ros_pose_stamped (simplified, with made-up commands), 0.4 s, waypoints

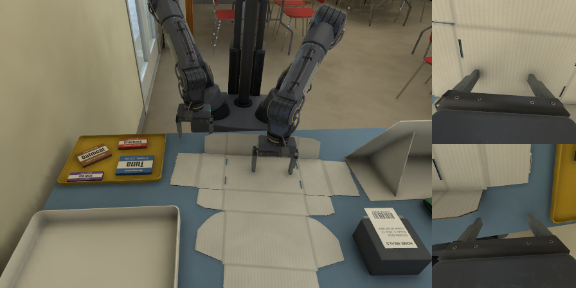R 344 -169 32, 0 0 -100, 7 -100 0, 100. L 473 107 15, 2 0 -100, 3 -100 0, 109. Base. Camera 1157 -13 665, -77 -8 -63, -11 99 1
right_pose: {position: {x: 0.3439, y: -0.1689, z: 0.0318}, orientation: {x: -0.999, y: -0.034, z: 0.002, w: 0.001}}
right_gripper: {position: 0.1000}
left_pose: {position: {x: 0.4731, y: 0.1073, z: 0.0148}, orientation: {x: -1.000, y: -0.013, z: -0.012, w: 0.001}}
left_gripper: {position: 0.1092}
base: {forward: 0.0000, left: 0.0000, turn_left: 0.000}

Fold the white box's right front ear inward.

right_pose: {position: {x: 0.3440, y: -0.1717, z: 0.0256}, orientation: {x: -1.000, y: -0.020, z: 0.002, w: 0.000}}
left_pose: {position: {x: 0.4715, y: 0.1068, z: -0.0013}, orientation: {x: -1.000, y: -0.013, z: -0.012, w: 0.007}}
left_gripper: {position: 0.1096}
base: {forward: 0.0000, left: -0.0001, turn_left: 0.000}
